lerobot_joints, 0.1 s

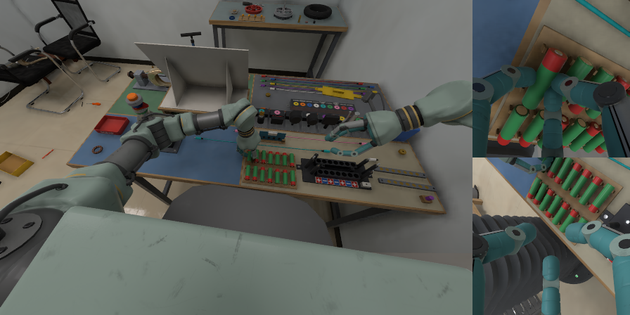R joints 106 70 -117 107 -62 65 -91, 429 -249 217, -1 71 -70, 0 -70 -71, 33, tips 0 -25 146, 21 12 147, -21 12 147. L joints 60 18 -76 95 -147 102 10, 467 -5 29, 0 -20 -98, 87 -49 11, 9, tips 0 8 146, 20 -13 147, -6 -1 145. Torso joints 397. Base. Camera 93 7 616, 51 8 -86, 14 -99 0
{"right_j1.pos": 105.8, "right_j2.pos": 69.7, "right_j3.pos": -117.1, "right_j4.pos": 107.3, "right_j5.pos": -62.0, "right_j6.pos": 65.1, "right_j7.pos": -91.1, "right_grip.pos": 23, "right_thumb_x.pos": 0.0, "right_thumb_y.pos": -24.7, "right_thumb_z.pos": 146.4, "right_index_x.pos": 20.9, "right_index_y.pos": 12.0, "right_index_z.pos": 146.6, "right_middle_x.pos": -21.4, "right_middle_y.pos": 12.2, "right_middle_z.pos": 146.8, "left_j1.pos": 59.6, "left_j2.pos": 17.9, "left_j3.pos": -75.7, "left_j4.pos": 95.3, "left_j5.pos": -146.9, "left_j6.pos": 102.0, "left_j7.pos": 10.5, "left_grip.pos": 7, "left_thumb_x.pos": 0.0, "left_thumb_y.pos": 8.4, "left_thumb_z.pos": 145.8, "left_index_x.pos": 19.6, "left_index_y.pos": -13.1, "left_index_z.pos": 146.8, "left_middle_x.pos": -6.0, "left_middle_y.pos": -1.4, "left_middle_z.pos": 145.1, "t1.pos": 396.6, "forward.pos": 0.0, "left.pos": 0.0, "turn_left.pos": 0.0}

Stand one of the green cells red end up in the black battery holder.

{"right_j1.pos": 103.4, "right_j2.pos": 68.4, "right_j3.pos": -117.1, "right_j4.pos": 108.4, "right_j5.pos": -61.8, "right_j6.pos": 61.0, "right_j7.pos": -89.3, "right_grip.pos": 23, "right_thumb_x.pos": 0.0, "right_thumb_y.pos": -24.1, "right_thumb_z.pos": 147.2, "right_index_x.pos": 20.7, "right_index_y.pos": 12.5, "right_index_z.pos": 146.9, "right_middle_x.pos": -21.7, "right_middle_y.pos": 12.4, "right_middle_z.pos": 146.9, "left_j1.pos": 61.6, "left_j2.pos": 19.5, "left_j3.pos": -75.4, "left_j4.pos": 100.2, "left_j5.pos": -145.8, "left_j6.pos": 100.8, "left_j7.pos": 6.7, "left_grip.pos": 0, "left_thumb_x.pos": 0.0, "left_thumb_y.pos": -3.0, "left_thumb_z.pos": 139.6, "left_index_x.pos": 1.7, "left_index_y.pos": -1.5, "left_index_z.pos": 138.0, "left_middle_x.pos": 8.5, "left_middle_y.pos": 4.7, "left_middle_z.pos": 135.5, "t1.pos": 396.6, "forward.pos": 0.0, "left.pos": 0.0, "turn_left.pos": 0.0}
